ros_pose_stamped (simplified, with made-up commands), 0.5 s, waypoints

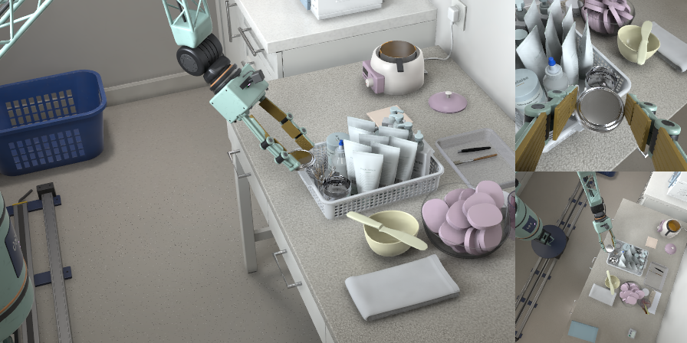R 834 88 909, 54 -50 -68, -67 -74 1, 73. Camera 377 -1449 2098, 18 77 -61, 96 -27 -7
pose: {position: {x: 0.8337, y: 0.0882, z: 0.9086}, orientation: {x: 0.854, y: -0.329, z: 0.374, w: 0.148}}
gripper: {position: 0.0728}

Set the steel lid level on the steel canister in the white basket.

pose: {position: {x: 0.8898, y: 0.0381, z: 0.9033}, orientation: {x: 0.886, y: -0.340, z: 0.293, w: 0.112}}
gripper: {position: 0.0602}
